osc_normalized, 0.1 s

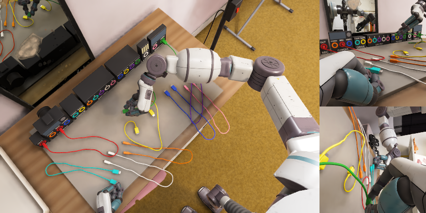R 693 -30 109, 41 64 -65, -83 56 2, 2, tips 22 42 153, 27 73 156, 9 55 79. L 484 238 -6, 14 -57 -81, -94 18 -29, 0, tips 48 -79 126, 30 -53 80, 8 -50 80. Base. Camera 374 84 1095, 22 -22 -95, -70 -71 0

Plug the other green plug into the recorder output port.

[0.041, -0.116, 0.002, 0.002, 0.001, -0.177, 1.00, -0.003, -0.009, 0.005, 0.000, 0.000, 0.000, 0.000, 0.000, 0.000, 0.000, 0.000, 0.000, 0.000, 0.000, 0.000, 1.00, 0.000, 0.000, 0.000, 0.000, 0.000, 0.000, 0.000, 0.000, 0.000, 0.000, 0.000, 0.000]
